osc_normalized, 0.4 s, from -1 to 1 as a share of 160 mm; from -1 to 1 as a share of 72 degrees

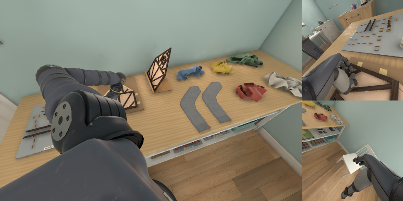R 324 -487 409, 0 0 -100, 100 0 0, 96, tips 15 -12 123, 21 106 124, 4 106 125, -13 107 122, -28 104 102. L 134 601 21, -15 17 -97, 88 48 -5, 0, tips 17 -35 106, 19 -55 108, 6 -43 69, -10 -41 61, -21 -40 55. Base. Head 55 50. Camera 95 63 654, 37 52 -77, 82 -58 0

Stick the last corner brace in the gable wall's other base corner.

[0.000, 0.000, 0.000, 0.000, 0.000, 0.000, -1.00, 0.000, 0.000, 0.000, 0.000, 0.000, 0.000, 0.000, 0.000, 0.000, 0.000, 0.000, 0.000, 0.000, 0.000, 0.000, -0.009, 0.000, -0.025, 0.000, 0.000, 0.004, 1.00, 0.000, 0.000, 0.000, 0.000, 0.000, 0.000, 0.000, 0.000, 0.000, 0.000, 0.000, 0.000, 0.000, 0.000, 0.000, 0.000, 0.000, 0.000, 0.000, 0.000]
